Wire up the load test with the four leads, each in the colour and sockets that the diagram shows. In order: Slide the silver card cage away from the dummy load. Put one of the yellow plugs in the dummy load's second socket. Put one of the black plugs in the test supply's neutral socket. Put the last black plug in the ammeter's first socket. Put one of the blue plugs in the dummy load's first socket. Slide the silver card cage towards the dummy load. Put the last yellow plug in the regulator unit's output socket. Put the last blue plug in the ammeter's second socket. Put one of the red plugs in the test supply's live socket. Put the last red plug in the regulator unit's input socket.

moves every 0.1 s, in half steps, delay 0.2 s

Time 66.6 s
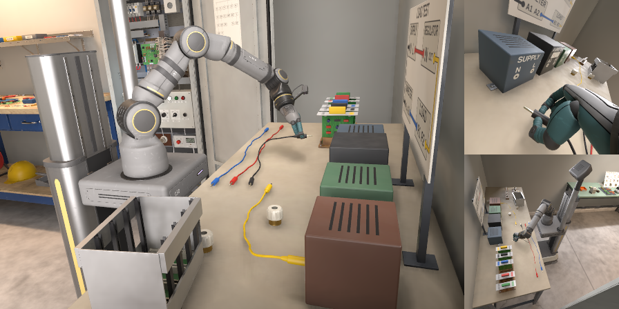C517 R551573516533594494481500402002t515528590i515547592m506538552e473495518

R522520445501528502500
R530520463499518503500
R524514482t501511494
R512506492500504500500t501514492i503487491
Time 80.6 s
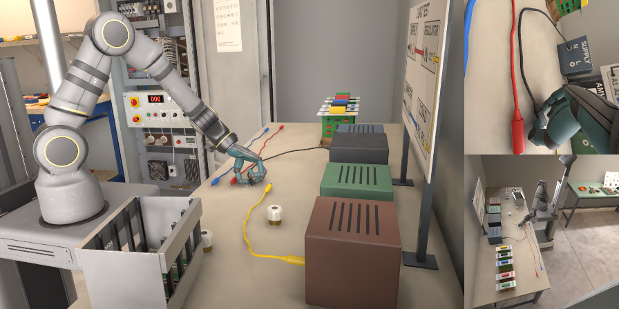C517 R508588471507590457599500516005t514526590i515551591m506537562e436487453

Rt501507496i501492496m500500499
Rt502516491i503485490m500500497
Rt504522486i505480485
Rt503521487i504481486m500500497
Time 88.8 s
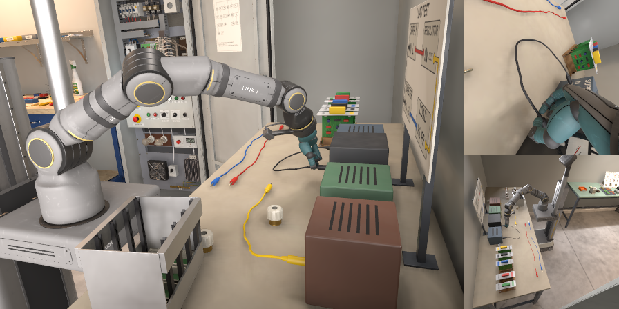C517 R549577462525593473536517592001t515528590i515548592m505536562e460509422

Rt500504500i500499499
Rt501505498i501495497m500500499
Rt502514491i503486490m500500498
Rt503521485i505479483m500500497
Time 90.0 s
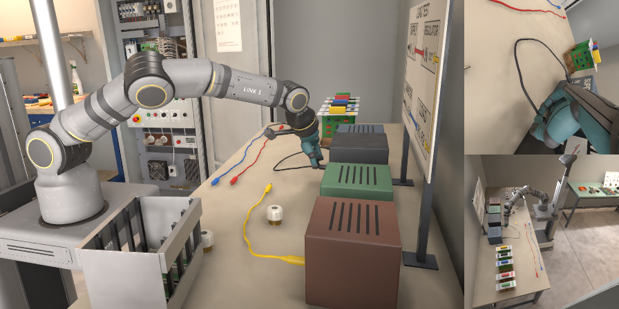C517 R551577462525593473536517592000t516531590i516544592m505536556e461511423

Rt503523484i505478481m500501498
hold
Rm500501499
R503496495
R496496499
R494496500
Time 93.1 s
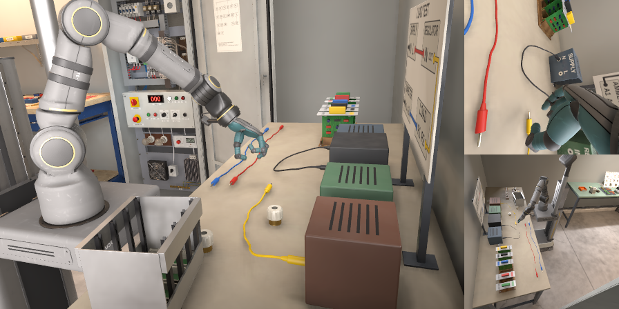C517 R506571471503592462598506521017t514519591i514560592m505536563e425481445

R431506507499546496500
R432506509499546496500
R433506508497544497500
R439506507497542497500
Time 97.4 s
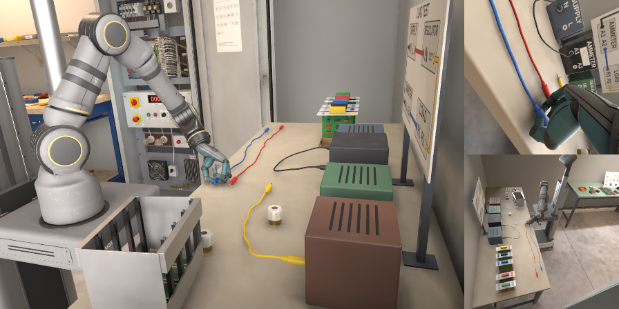C517 R483588476486592463593500464000t515529588i516548590m506537559e432487457

Rm500500497
hold
hold
R501480496500498500500i505479484m500500498
R501452497500494500500
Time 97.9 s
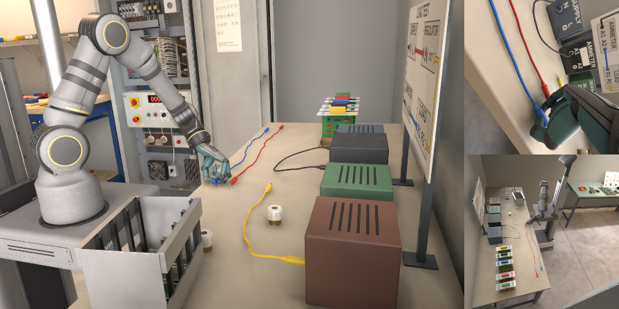C517 R483588476486592463593500465000t515529589i515548591m506537555e432487457

R504416501503484501500t503519489i505480485m500501498
R508390504503474503500t502515492i504483488
R514374504503464503500t502511495i503487492m500501498
R516368505503460503500
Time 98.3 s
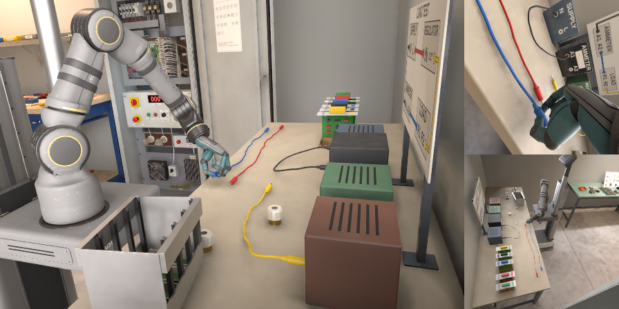C517 R484579476488592463595501470001t515529589i515548591m506537553e424482451

R517366507504458505500t502514493i503485490
R517366507504456505500t502516491i504483488m500500501
R519366507504456505500t502518490i504482486
R519366507504456505500t503520488i505480484
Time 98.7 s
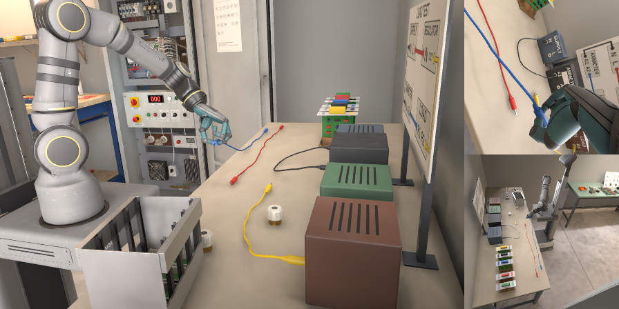C517 R487555478494593463600504495002t515529589i516548591m506538551e411478442

R519366507502456506500t503521487i505479483
R519368507502456506500
R517374501502456506500
R517384493502454506500
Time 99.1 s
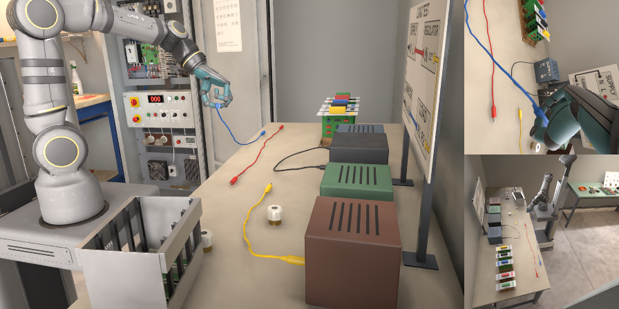C517 R490531480501593464597507522001t514529589i516547591m506538553e404477437

R514410470501454504500
R513440448499454504500
R508486418499458504500
R503524396499462504500
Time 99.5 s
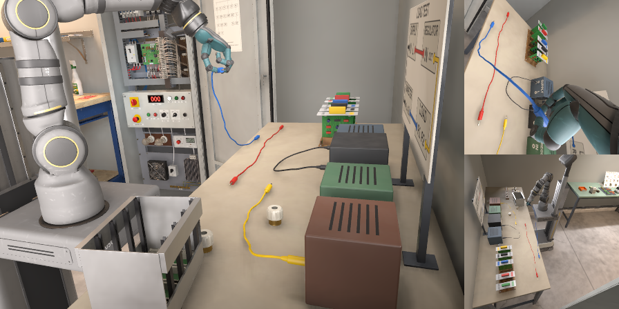C517 R493512478508594467587509548001t514529589i516547591m506538553e402477435

R499556385499468504500
R499568383499472504500t503519489i505480484
R497572384499474504500t503515492i504483487m500500499
R497572384497474505500t502511495i503487491m500501498
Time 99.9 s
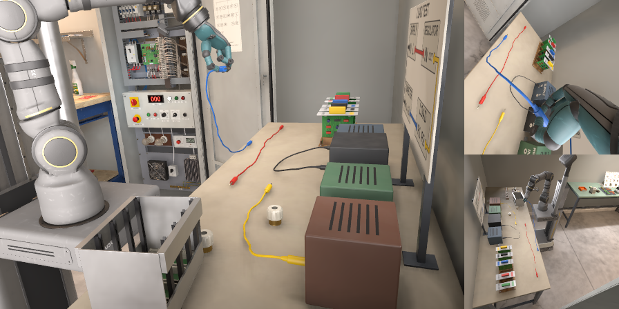C517 R494516460513594469574512567001t514529589i516547591m506538553e396478430

R497572385497474503500t501508497i502489493m500500499
R497572385497474503500t502511495i503487491
R497574385499474503500t501509497i502489493m500500501
R497574385499474503500t502511496i502488492m500500501
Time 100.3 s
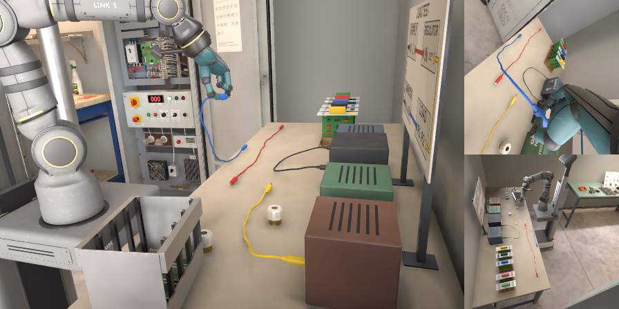C517 R493529439516594470562514577002t515528590i517547591m506538551e394478426

R497572385499474503500i502489493
R497572385497476505500t501510496i502490493
R502574386497476505500
R509576390497478503500
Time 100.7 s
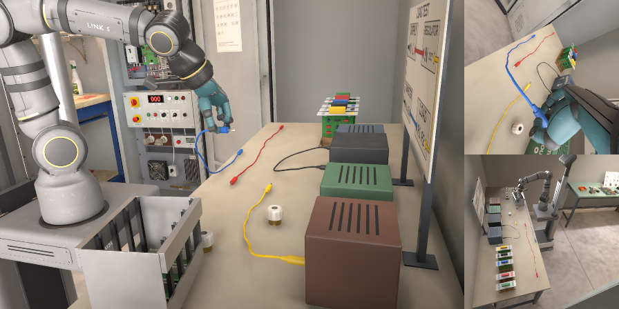C517 R492543419519595473548515586003t515528590i516547591m506538552e401478426

R526576397496480501500t502510496
R545578404496484499500e677550543
R564582417497490499500t503511495i500489492
R578586429t503514493i500487490
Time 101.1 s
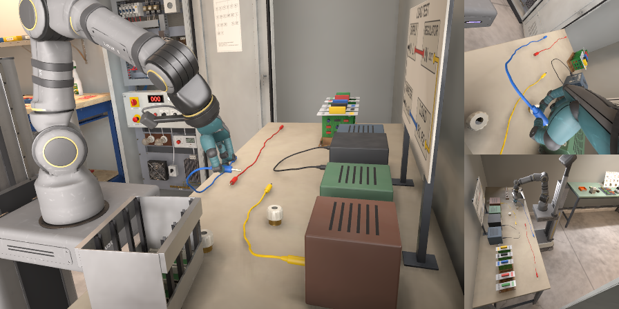C517 R495556400520595475536517592002t514528590i518547591m506538552e428481436

R584582442t503516492i502485489
R586574452t503518490i503483487
R575556464t503521488i504481485
R557538476t503522486i505480483
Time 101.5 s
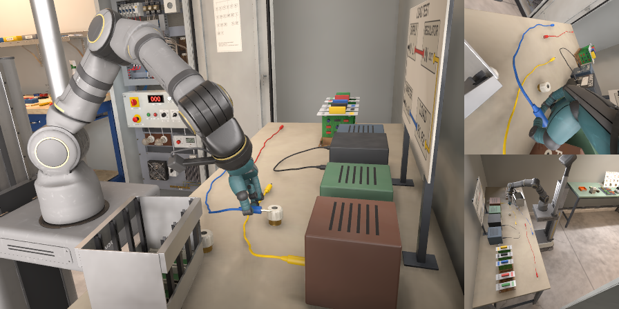C517 R509571387521595475533517593002t515528590i516547591m506538552e450495431

R534520487
Rt503521487
Rt502518491i504482486
Rt502514494i503485490m500500499
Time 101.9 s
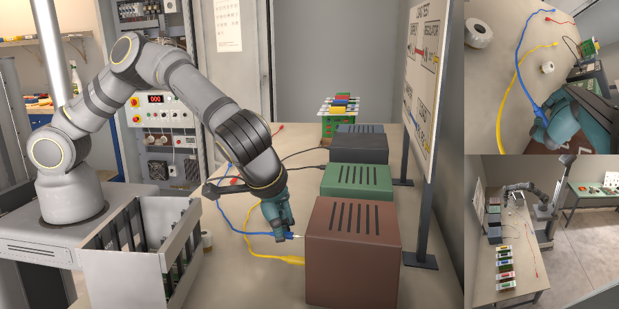C517 R518578383521595475534517593001t515529589i516547591m506538552e456502427

Rt501509496i502489492
Rt501509497i502489493
hold
R500498500
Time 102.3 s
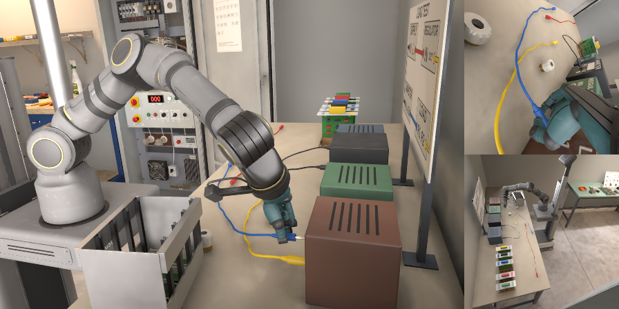C517 R518578383521594475534517593002t515528590i517547591m506538551e456502427

hold
hold
R504498499501502502500e506506505
R510496497501506502500t502511495m500500501e508510504
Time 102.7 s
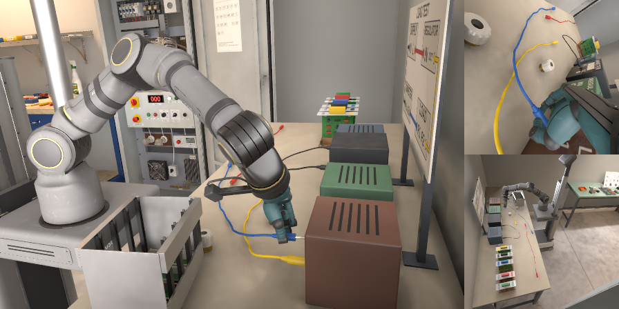C517 R518578383521594475534517593003t515527591i516547591m506538551e456502427

R516496497501508502500
R517498495501508502500
R517498495
R515498493
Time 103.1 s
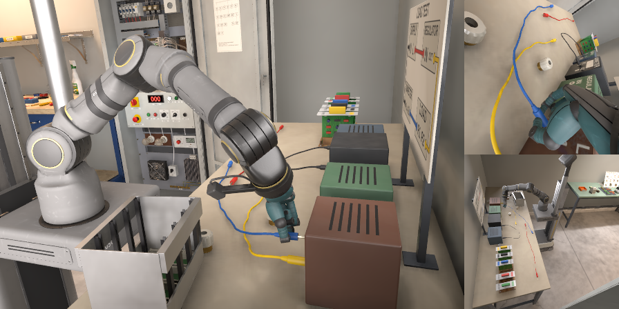C517 R520577383519595474537518591003t515527591i516547591m506538552e457504427

R509500495
R505500496
hold
hold
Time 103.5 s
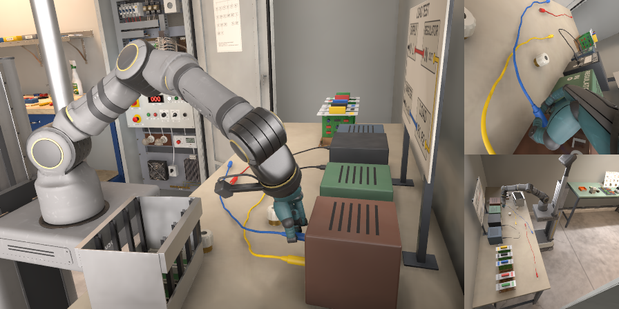C517 R522577382518595474538518591003t515527591i516547591m506538552e458505426

hold
R508498498
R515498495
R522500491
R522500491t501513494i502488492
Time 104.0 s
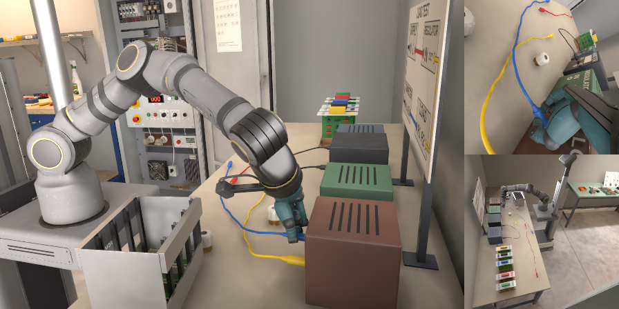C517 R523577382518595474538518591003t516527591i516547591m506538552e458506426

R517500493t501516492i502486490
Rt501518490i503484488
Rt501520488i504482486
Rt501522487i504481484
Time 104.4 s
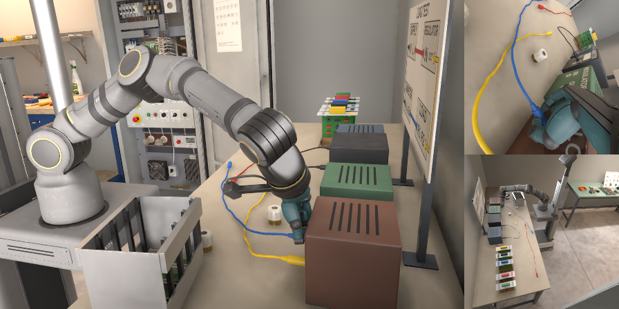C517 R525577381518595474538518591003t517528590i516547591m506538552e459508424

Rt502522486i505480483
R508498498
R510496497t501522486
R513496496
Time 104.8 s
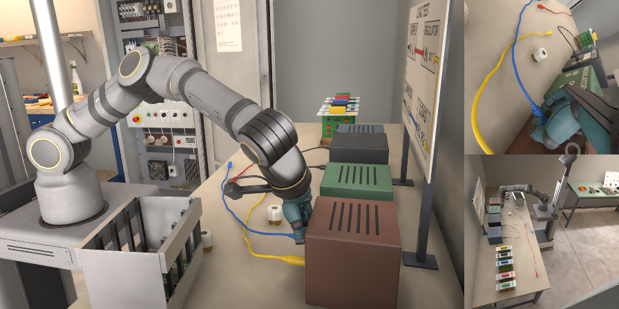C517 R525578381518595474538518591002t517528590i516547591m506538552e459508424

R513496496
hold
hold
R502496499
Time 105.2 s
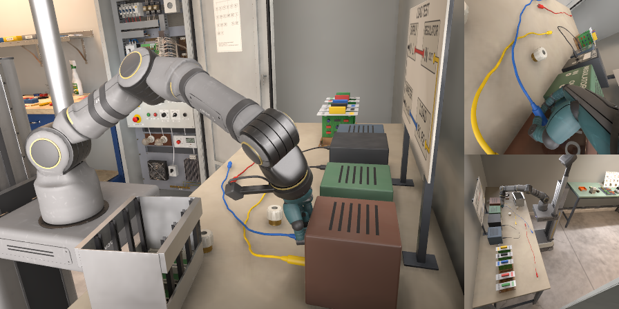C517 R526578380518595474537518591002t517528590i516547591m506538552e460509423

R495496504
R493496504
hold
hold
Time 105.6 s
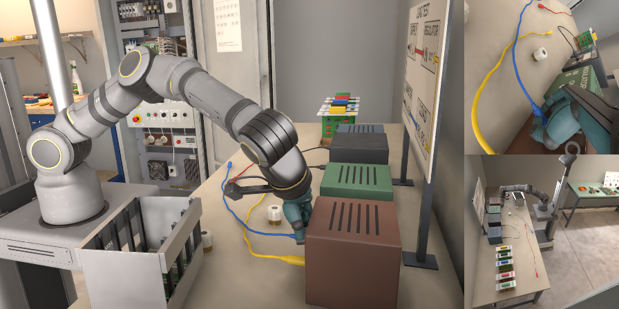C517 R525578381519595474538518591002t516529590i515547591m506538552e459507424

R497496503
hold
Rt502517490i504483488
Rt500506497i501494497
R495492506t500499500i500501500
R492476509503504501500t500499500
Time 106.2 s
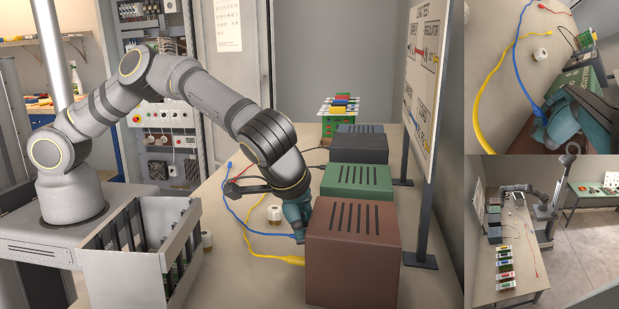C517 R525577381518595474538518591002t515529590i515548592m506538552e459507424

R487456511503512503500t501499499i500502499
R478440509506522505500t501498499
R467436502508532506500t500493501i499508500m500499504e474462523
R460446492511538507500t499492501i499510500m500498506e474466519
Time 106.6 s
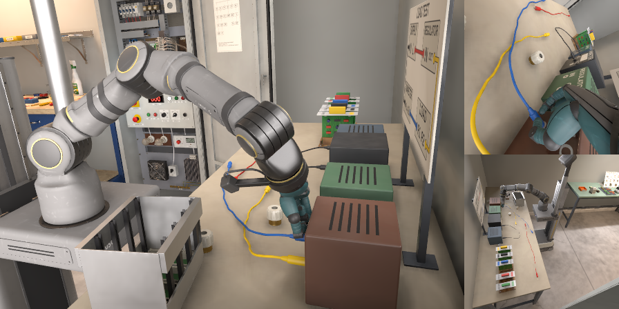C517 R524572382516595474542517589005t515527590i515549591m506538552e456503426

R455460483513542508500t499495500m500498506e477470514
R453470477513542508500t499498500m500500505e477474507
R453472477514542506500m500500504
R450474476514542506500
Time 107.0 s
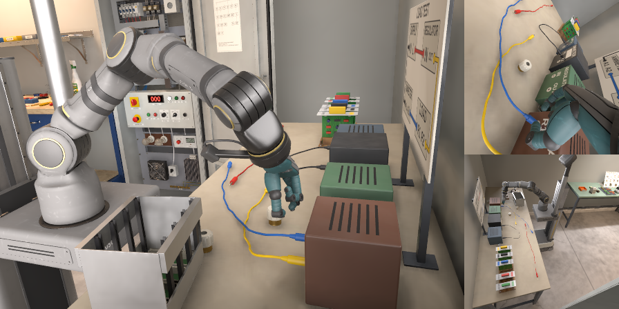C517 R516564381506597478561514578016t515520590i514559591m506536558e452497429

R450472476514542504500
R448472475514542504500
R448472475513542502500
R448472475515542502500
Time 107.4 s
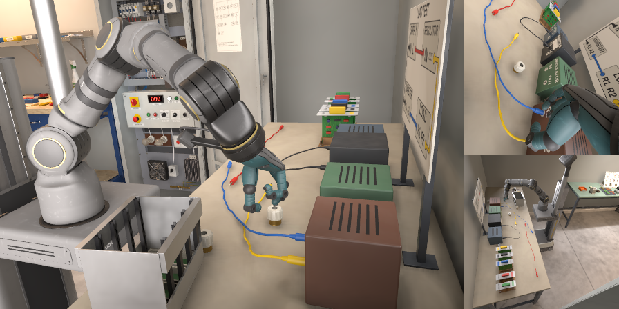C517 R507559377499599486579509560016t514519590i514560591m506536562e447493429

R448472475515542502500e475480506
R448472475515542502500
R449472476515542502500m500500501
R450474476515542500500
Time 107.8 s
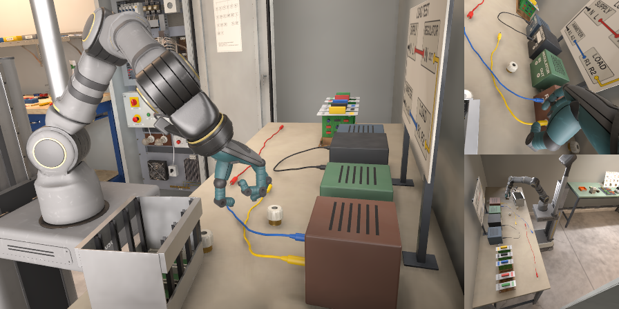C517 R497554373495600496592506538016t514519590i514560591m506536562e442489430

R450474476515542500500
R450474476514542498500
R450474476514542498500
R453476477513540496500e471484507
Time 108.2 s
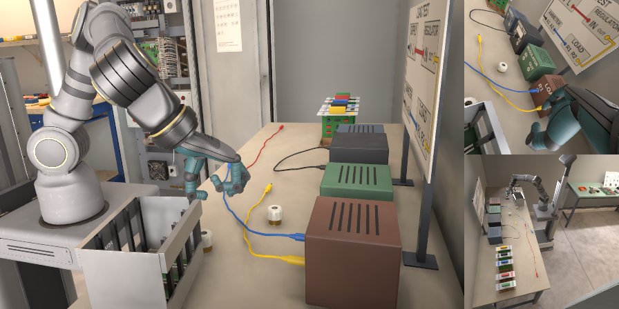C517 R488549369496600507599503513016t514519590i514560591m506536563e436485430

R456478480511538496500e473488508
R465482484510532497500
R475488487508524498500
R485492492
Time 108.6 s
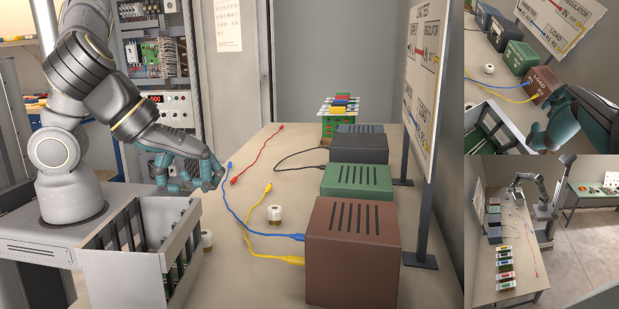C517 R480545365501599515599500488016t514519590i514560591m506536563e430482432

R494498495502506499500
hold
hold
hold
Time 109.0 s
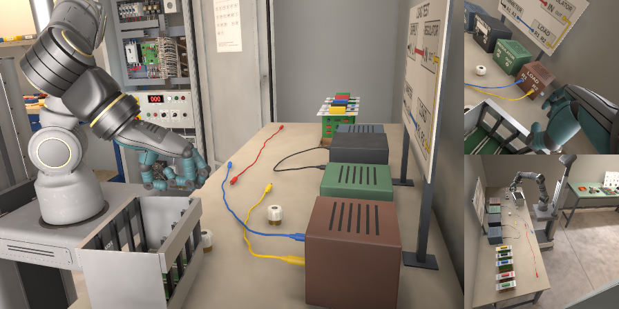C517 R477544364504598517598500480016t514519590i514560591m506536563e429482432

hold
Rt500499501i500501502
Rt500495507i499507509m499501510
Rt500485513i501518513m498509527
Rt500476512i502523510m498533539
Rt499477506i504518504m499550531
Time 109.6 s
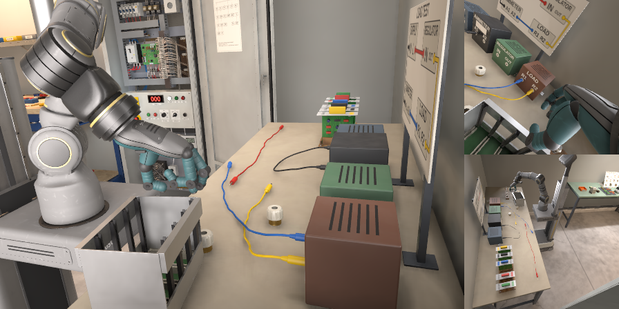C517 R477544364504598517598500480027t514513598i513569601m505537575e429482432

Rm500538514
Rt499493498i502504499m500523501
Rt499497499m500510499
hold
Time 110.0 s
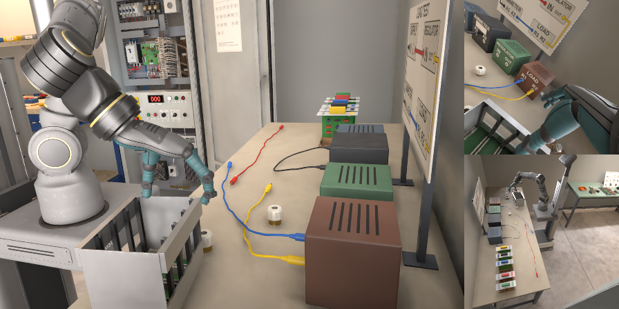C517 R477544364504598517598500480081t513491604i517587605m503584606e429482432

hold
hold
R501518510t500505501i500495500m500494500
R500540521t500511501i500490500m500488500
R500564527t500513501i500491500m500488500
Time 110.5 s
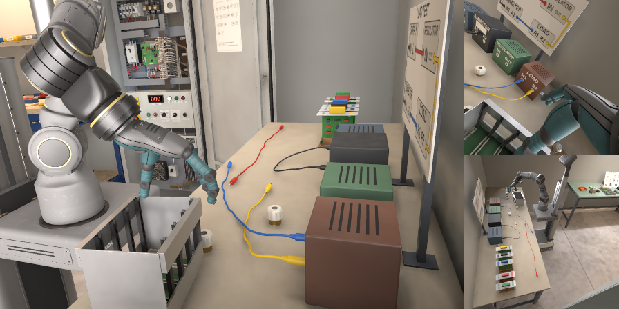C517 R477544365504598517598500480081t513490604i517585606m503588605e429482432

R500574527t500513500i500494499m500488500
R502570520t500512500i500493499m500488500e515504502
R502556514t500512500i500491500m500488500
R502534506t500505500i500490500m500495500
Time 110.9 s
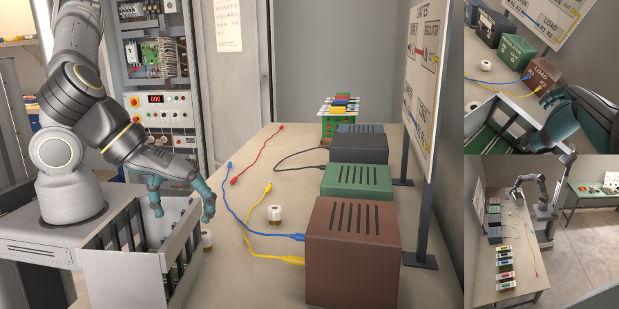C517 R478556369504598517598500480054t513507604i517573606m503572605e429481433

Rt500504500i500496500m500496500
Rt500499500m500499500
Rt501511499i500494499m500495499
Rt500501500i500498500m500499500
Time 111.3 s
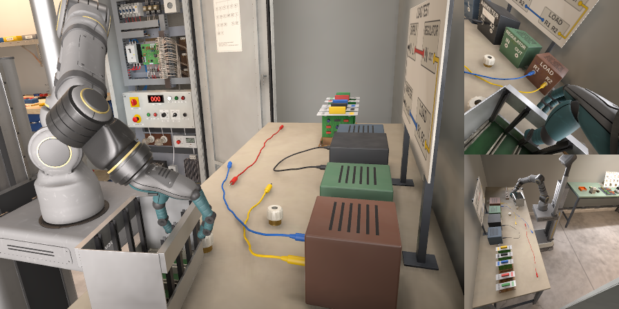C517 R478561370504598517598500480040t513513605i517566606m503565605e431482433

Rt500507499i500494499m500497499
Rt499500500i500498500m500499500
Rt500503500i500496500m500496500
Rt500503501i500497501m500496501
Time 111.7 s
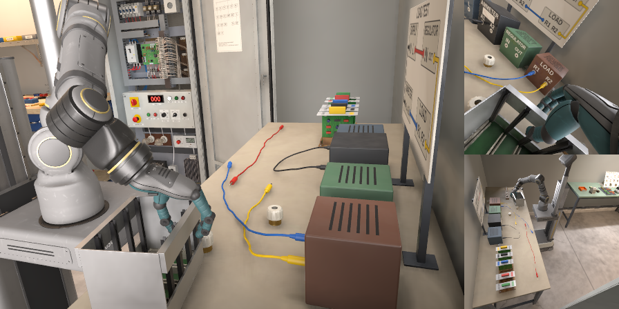C517 R478561370504598517598500480030t513519604i517560605m503562605e431482433

Ri500496500m500496500
Rt500504500i500495500m500495500
Rt500505500i500494500m500495500
Rt500505500i500495500m500495500
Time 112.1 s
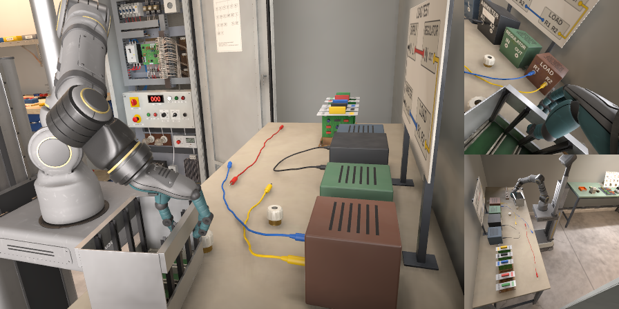C517 R478561370504598517598500480022t513522605i517556605m503557605e431482433

Rt500505500i500494500m500495500
Rt500505500i500494500m500495500
Rt500505500i500494500m500495500
Rt500502500m500495500
